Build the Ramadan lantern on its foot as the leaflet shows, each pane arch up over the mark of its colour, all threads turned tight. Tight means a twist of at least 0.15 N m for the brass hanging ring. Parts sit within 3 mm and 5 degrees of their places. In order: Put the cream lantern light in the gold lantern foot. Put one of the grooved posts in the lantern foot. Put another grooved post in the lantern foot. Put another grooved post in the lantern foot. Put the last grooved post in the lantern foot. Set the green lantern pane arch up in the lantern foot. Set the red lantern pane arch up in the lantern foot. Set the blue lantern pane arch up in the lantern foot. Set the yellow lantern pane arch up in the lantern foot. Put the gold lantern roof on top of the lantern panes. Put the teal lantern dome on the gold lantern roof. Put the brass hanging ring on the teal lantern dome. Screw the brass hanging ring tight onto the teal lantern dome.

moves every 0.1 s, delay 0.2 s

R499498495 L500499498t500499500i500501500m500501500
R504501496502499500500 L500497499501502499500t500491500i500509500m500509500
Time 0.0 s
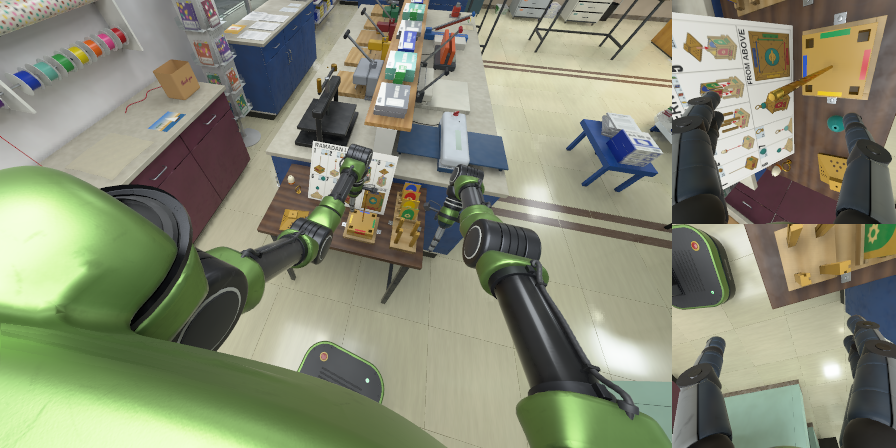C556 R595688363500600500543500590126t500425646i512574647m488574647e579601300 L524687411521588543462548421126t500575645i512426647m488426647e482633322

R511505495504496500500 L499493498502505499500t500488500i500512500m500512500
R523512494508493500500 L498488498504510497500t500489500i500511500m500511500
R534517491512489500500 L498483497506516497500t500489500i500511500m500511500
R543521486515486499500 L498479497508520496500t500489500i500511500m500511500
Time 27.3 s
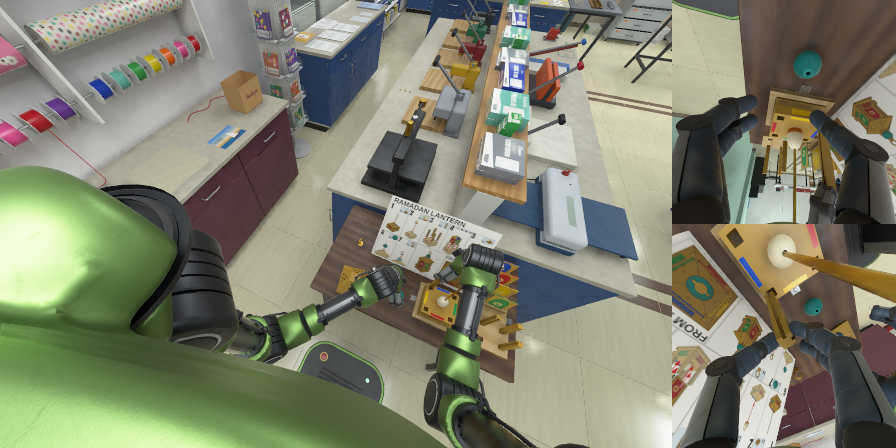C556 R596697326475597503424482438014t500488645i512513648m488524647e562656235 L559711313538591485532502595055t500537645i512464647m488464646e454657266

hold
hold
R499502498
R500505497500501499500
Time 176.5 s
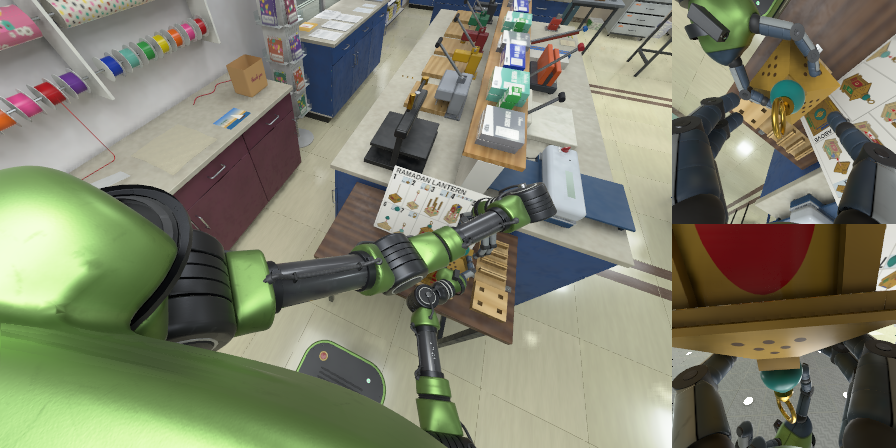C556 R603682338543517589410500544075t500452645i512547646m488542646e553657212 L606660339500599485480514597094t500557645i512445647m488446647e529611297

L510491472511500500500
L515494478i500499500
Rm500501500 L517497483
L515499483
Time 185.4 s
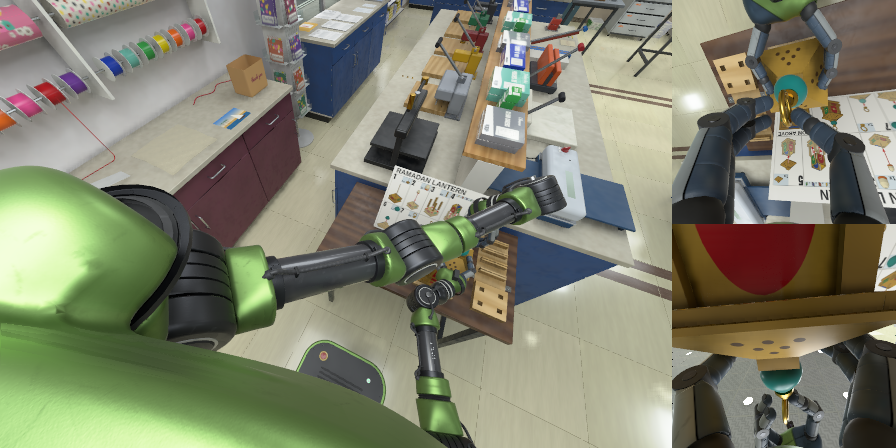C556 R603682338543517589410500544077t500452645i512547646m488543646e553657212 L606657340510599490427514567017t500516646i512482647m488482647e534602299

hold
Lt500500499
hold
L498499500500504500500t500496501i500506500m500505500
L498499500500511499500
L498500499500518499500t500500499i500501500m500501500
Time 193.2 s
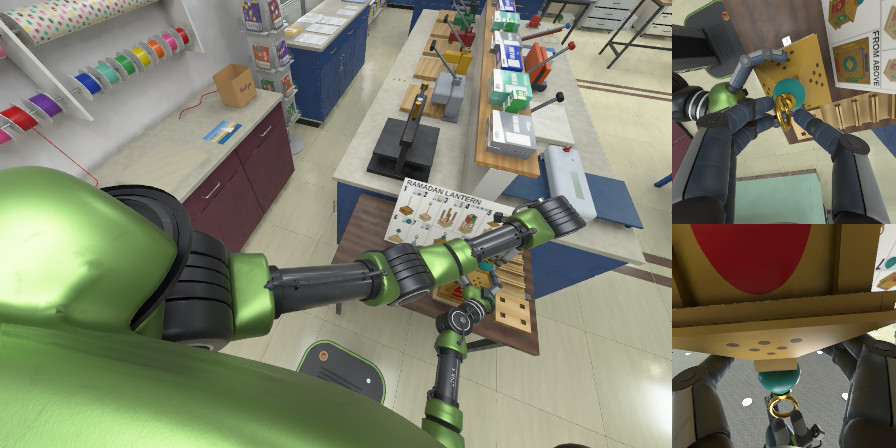C556 R618682325535517592407501536078t500450645i512546646m488543646e547655202 L621657324490599491574514566020t500519645i512482646m488482647e532611291

R500500498 L500499498
hold
hold
hold
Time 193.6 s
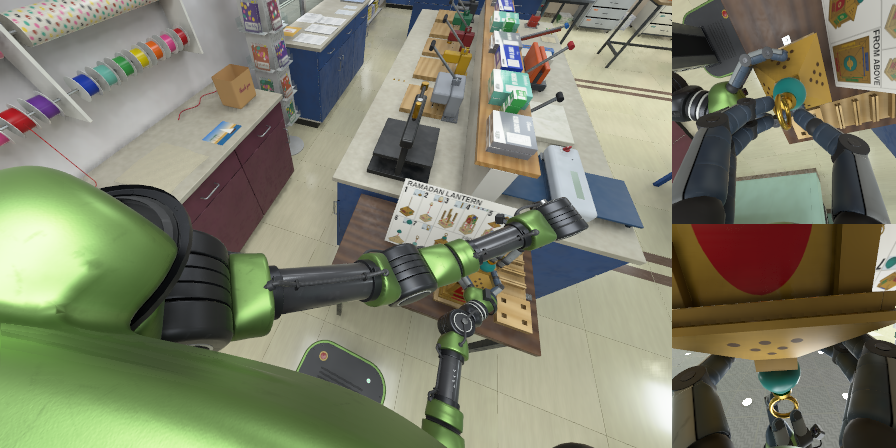C556 R619682324535517592406501535077t500450645i512546646m488543646e547655202 L622657324490599490573514566020t500519645i512482646m488482647e533610291

hold
hold
R498499500 L498499499t500496500i500504500m500505500
L499499497
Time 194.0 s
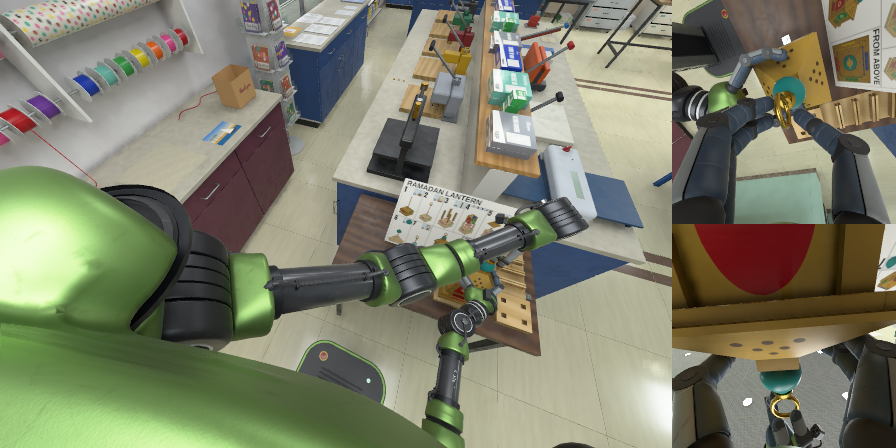C556 R619682324535517592406501535077t500451645i512547646m488543646e546655202 L622657324490599490573514567020t500519645i512482646m488482647e532610291

L499499497500503500500t500496500m500505500
L498499498500506500500t500496500i500504500m500505500
L498499499500509500500t500496500i500504500
L498499499500510500500t500501500i500504500
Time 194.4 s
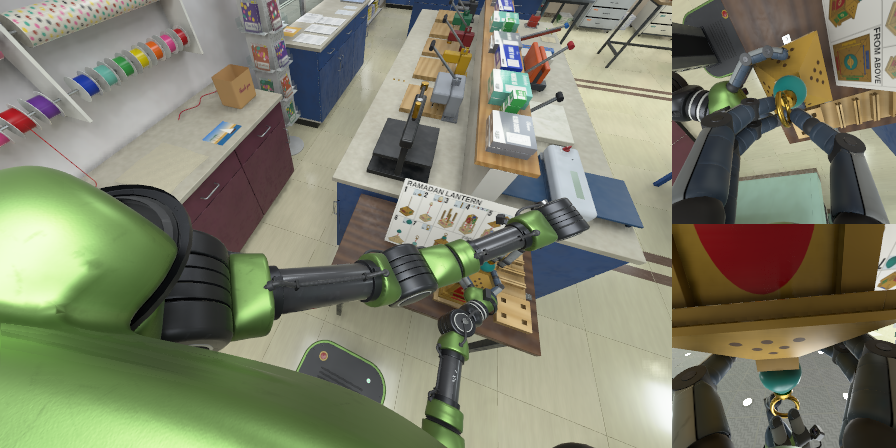C556 R619682324535517592406501535077t500451645i512547646m488543646e546655202 L622657323490599491574514566012t500515645i512485646m488487647e532610291

L498499499500510500500t500496499i500502500m500503499
L498499498500510500500t500489495i500507497m500508496
L498499499500510500500t500486494i500509496m500509496
L498499498500509500500t500485493i500511495m500509496
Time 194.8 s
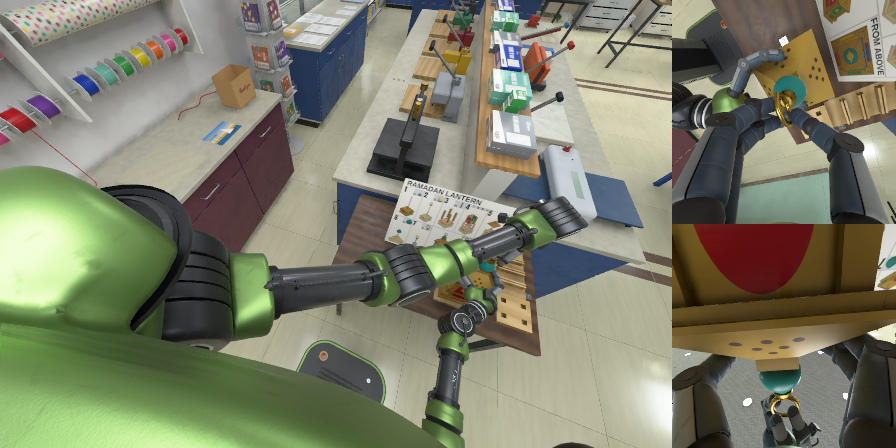C556 R619682324535517592406501535077t500451645i512547646m488543646e546655202 L622657323489599492582514556007t500514645i512487647m488492646e532611291

L497499499500507500500t500485493i500511495m500507497
L497498499t500485493i500512495m500507497
Lt500485492i500512495m500509496
Lt500484491i500513494m500510495
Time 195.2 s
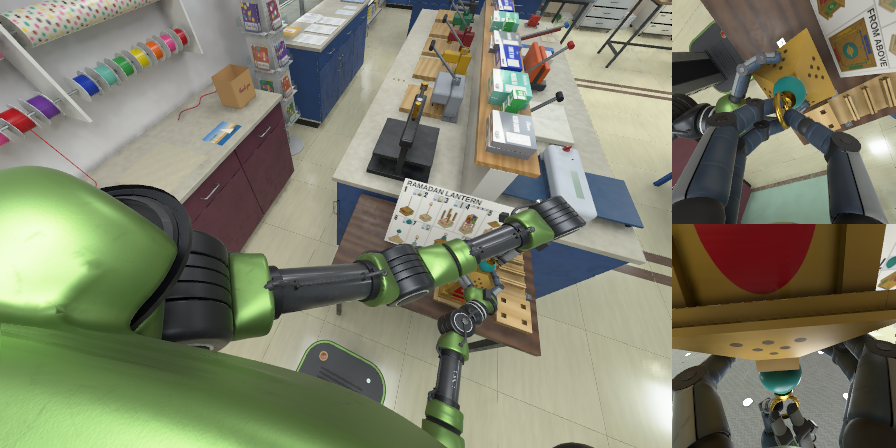C556 R618682324535517592406501535077t500451645i512547646m488543646e546655202 L621657323488599493586514550000t500508643i512490645m488497644e531611291

Lt500485492m500509496
Li500512495m500508496
Lt500486493i500511495
hold
Li500510495
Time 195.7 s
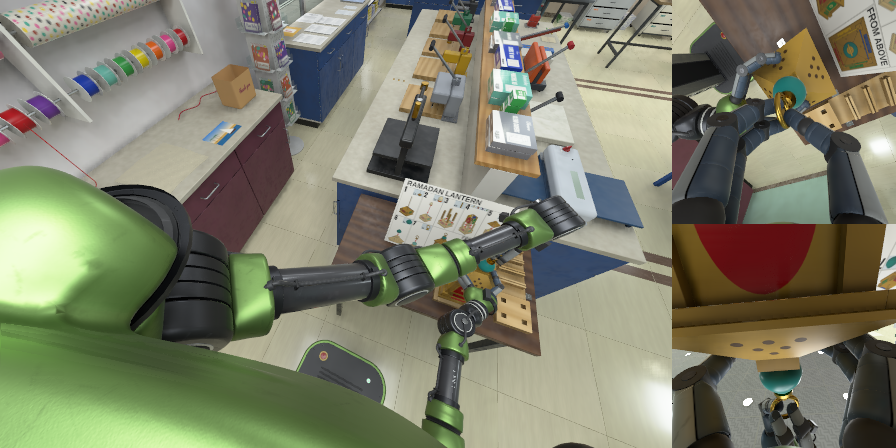C556 R619682324535517592406501535077t500451645i512547646m488543646e546655202 L621657323488599493586514549000t500508643i512491645m488497644e531611291

Lt500487493m500507496
L498497499
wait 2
Rt500501500
Ri500499500 Lt500494496i500504498m500501499
Rt500499500i500501500m500501500 Lt500508501i500492501m500487502
Rt500498500i500503500m500503500 Lt500517503i500484502m500480503
Rt500496500i500504500m500504500 Lt500519503i500483502m500479503
Rt500496500i500505500m500505500 Li500487501
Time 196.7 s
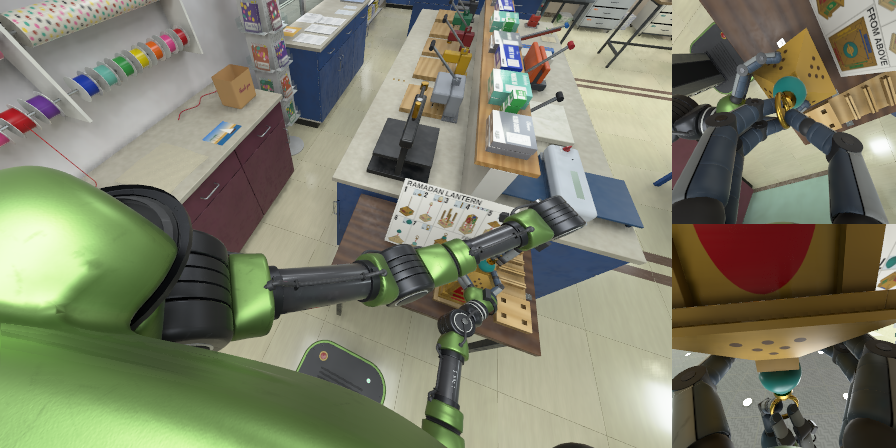C556 R618682324535517592406501535078t500450645i512547646m488544646e546655202 L621657323488599493586514549005t500512643i512488645m488491644e531611291

Rt500495500i500504500m500508500 Lt500505500i500495500
Rm500506500 Lm500498500
Rt500499500
hold
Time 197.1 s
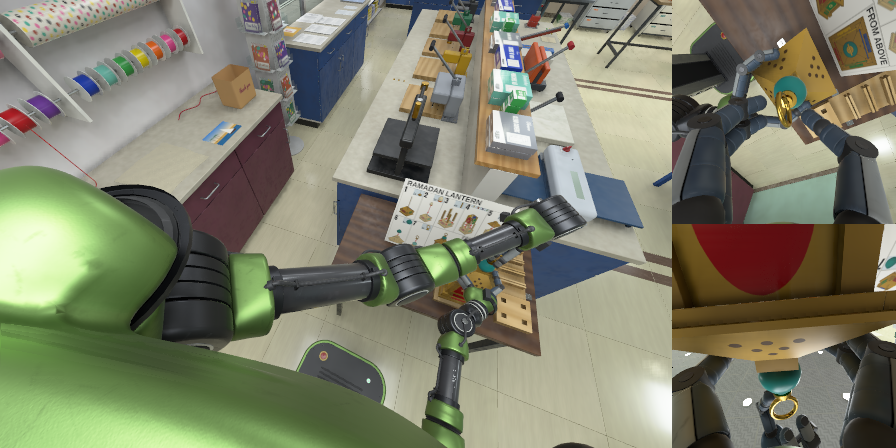C556 R619682324535517592406500535089t500446645i512552646m488551647e546655202 L622657323488599493586514549037t500528646i512473647m488474647e531611291

R499497499 L498498499
R498490496 L498492499500496500500
R496482491 L499484499500492500500
R491474478 L500472498500487499500
R485470464 L501462493500485500500
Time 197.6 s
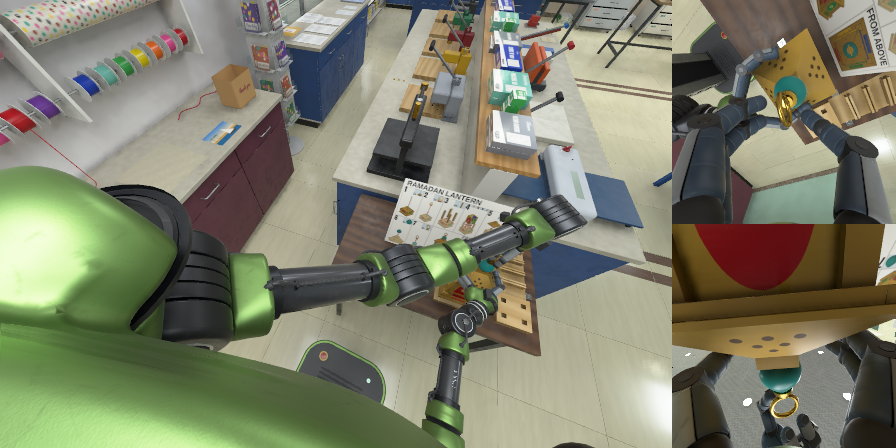C556 R619681323535518592406500535091t500445645i512553646m488553646e546655202 L621656323488599493585514550036t500527645i512474647m488474647e531611291

R481468454 L505456479
R480469452 L510453465500495500500
R484474460 L514455455500500500500
R488481471 L515458453500503500500
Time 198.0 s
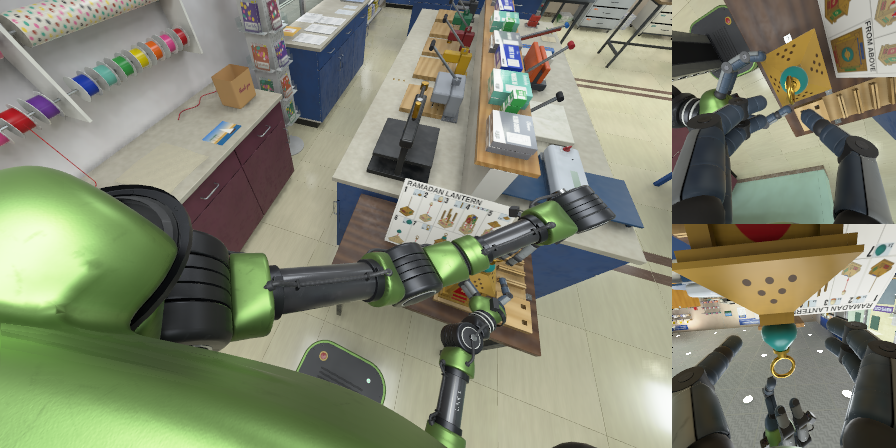C556 R614671311535518592406500535091t500445645i512553646m488553646e539651188 L623643318489599491577514562036t500527645i512474647m488474647e535606289

R493488484 L512466461500503500500
R496494493 L508475472500503500500
L504486484
hold
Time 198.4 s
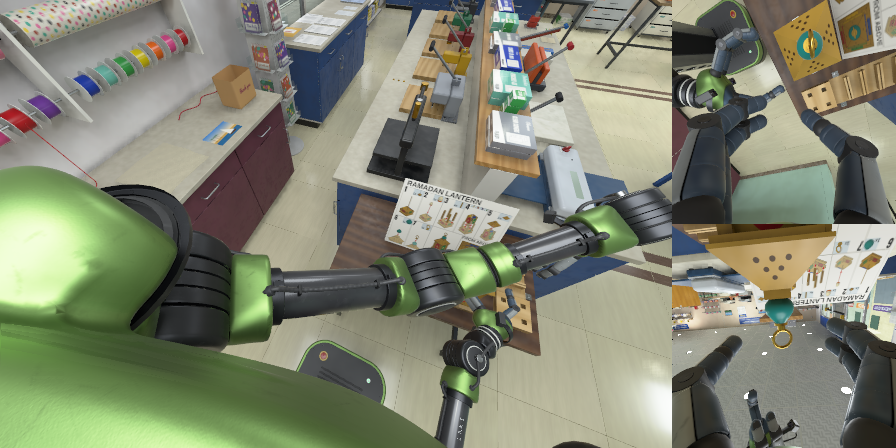C556 R611666304535518592406500535091t500445645i512553646m488553646e535648183 L628632306489599492579514560036t500527645i512474647m488474647e539601285

hold
hold
hold
hold
L498499500
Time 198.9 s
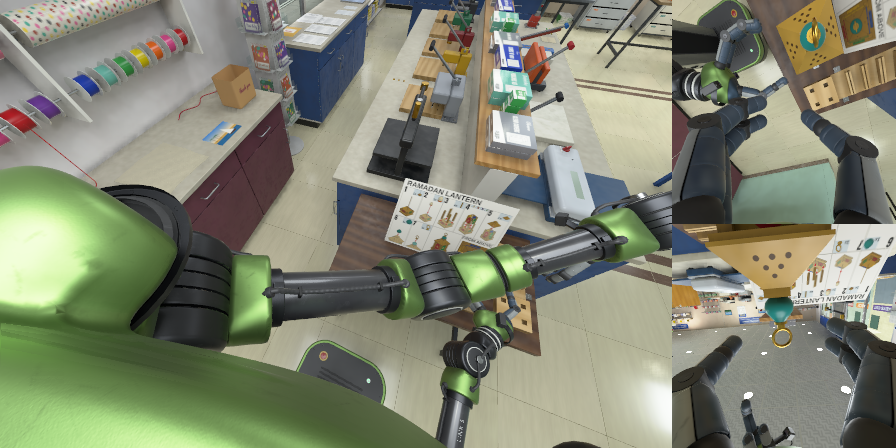C556 R611666303535517592406500535091t500445645i512553646m488553646e535647182 L629629303489599492579514559036t500527645i512474647m488474647e540599282

L498500500
hold
hold
hold
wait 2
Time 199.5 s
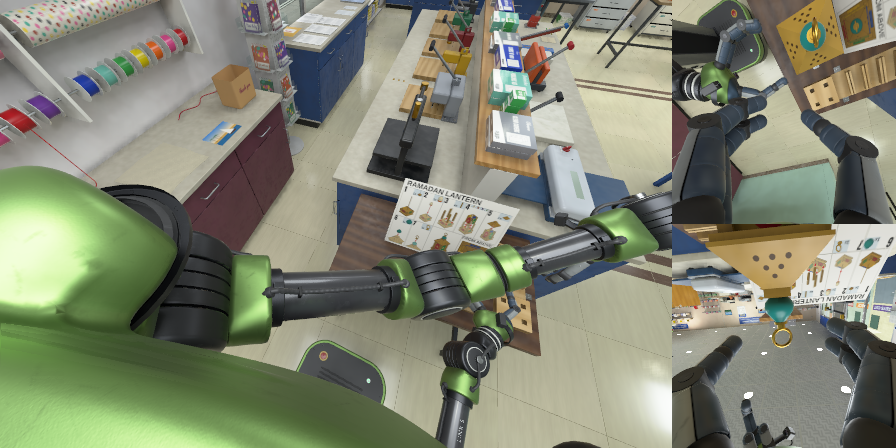C556 R611666303535517592406500535091t500445645i512553646m488553646e535647182 L629630303489599492580514559036t500527645i512474647m488474647e540599282

hold
hold
hold
hold
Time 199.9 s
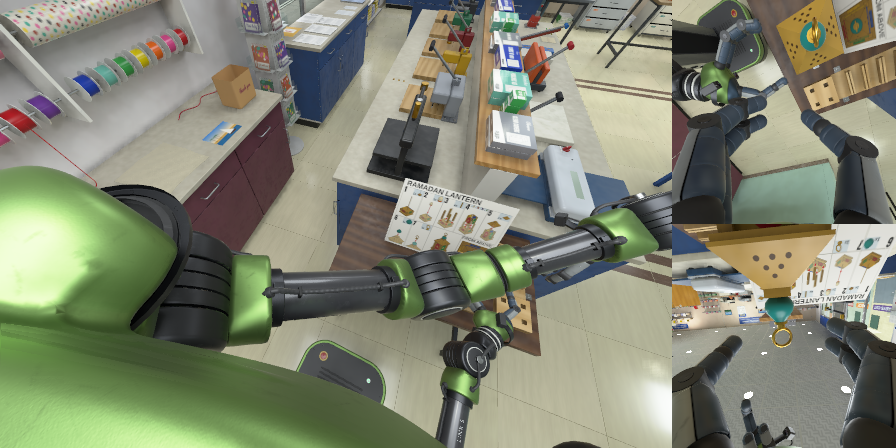C556 R611666303535517592406500535091t500445645i512553646m488553646e535647182 L629630303489599492580514559036t500527645i512474647m488474647e540599282

hold
hold
hold
hold
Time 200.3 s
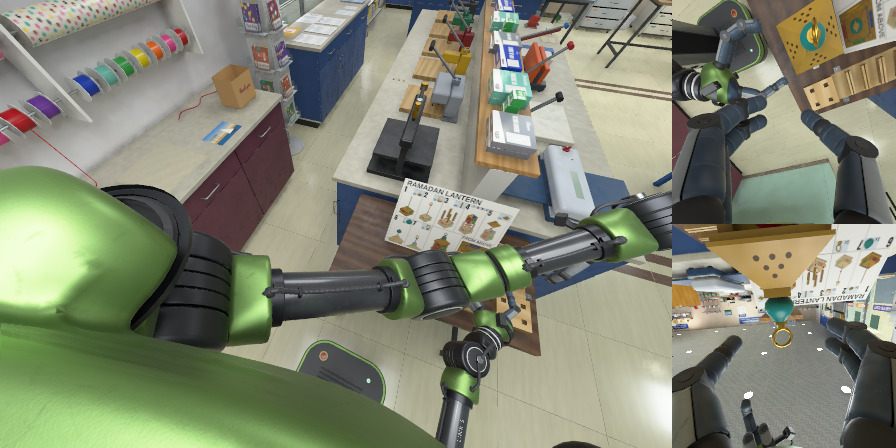C556 R611666303535517592406500535091t500445645i512553646m488553646e535647182 L629630303489599492580514559036t500527645i512474647m488474647e540599282

done
